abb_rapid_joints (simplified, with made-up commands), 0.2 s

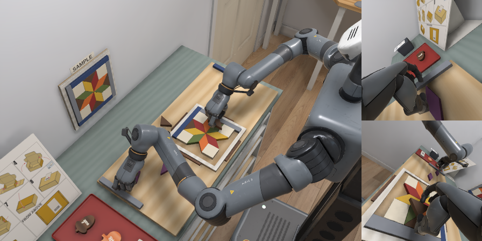R joints 43 57 -61 125 66 -51 -4, 454 -25 75, 0 1 -100, 25 97 1, 17, tips 17 23 108, 26 68 110, 6 45 64, -13 42 57. L joints 40 50 -48 84 32 -102 119, 609 387 52, -1 -1 -100, -6 -100 1, 15, tips 17 -25 108, 26 -68 109, 6 -44 75, -13 -41 67. Torso joints 675. Camera 133 831 1181, 31 -55 -77, -86 -50 1
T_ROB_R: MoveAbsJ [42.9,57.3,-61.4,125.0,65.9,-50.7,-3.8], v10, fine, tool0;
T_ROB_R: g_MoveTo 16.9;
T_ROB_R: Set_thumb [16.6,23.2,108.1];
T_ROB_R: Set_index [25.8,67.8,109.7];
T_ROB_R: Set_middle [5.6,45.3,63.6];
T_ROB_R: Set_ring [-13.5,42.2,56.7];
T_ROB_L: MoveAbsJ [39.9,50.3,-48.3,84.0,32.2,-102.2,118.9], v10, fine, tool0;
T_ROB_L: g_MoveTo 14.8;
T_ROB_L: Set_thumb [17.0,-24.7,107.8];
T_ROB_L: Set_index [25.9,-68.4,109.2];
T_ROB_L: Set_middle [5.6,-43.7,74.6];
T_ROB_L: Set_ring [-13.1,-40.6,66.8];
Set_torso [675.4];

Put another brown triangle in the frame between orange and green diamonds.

T_ROB_R: MoveAbsJ [47.1,47.4,-64.0,118.8,62.2,-52.9,-0.2], v300, fine, tool0;
T_ROB_R: g_MoveTo 1.7;
T_ROB_R: Set_thumb [17.8,29.8,106.1];
T_ROB_R: Set_index [24.9,60.3,106.3];
T_ROB_R: Set_middle [5.6,45.3,63.5];
T_ROB_R: Set_ring [-13.3,41.9,57.5];
T_ROB_L: MoveAbsJ [40.8,49.7,-47.7,78.5,32.9,-102.1,120.8], v150, fine, tool0;
T_ROB_L: g_MoveTo 14.5;
T_ROB_L: Set_thumb [17.1,-24.9,107.8];
T_ROB_L: Set_index [25.6,-68.4,109.2];
T_ROB_L: Set_middle [5.6,-43.9,74.5];
T_ROB_L: Set_ring [-13.3,-40.8,66.0];
Set_torso [674.1];
